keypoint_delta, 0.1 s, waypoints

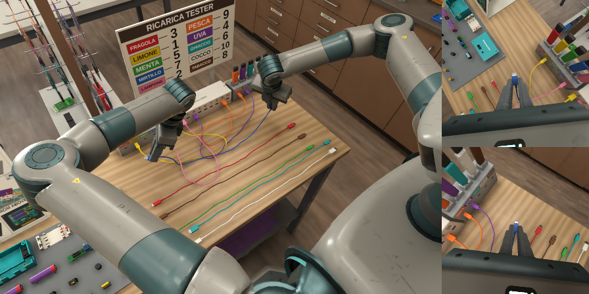R 207 797 795, 19 92 34, 86 1 -51, 11. L -200 746 524, -38 92 -6, -14 0 99, 15. Base. Camera 876, 1 80 60, 100 -1 0

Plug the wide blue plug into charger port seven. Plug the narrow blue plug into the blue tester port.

R508472501486499500472499521 L561499553509500512493500542 B500500500
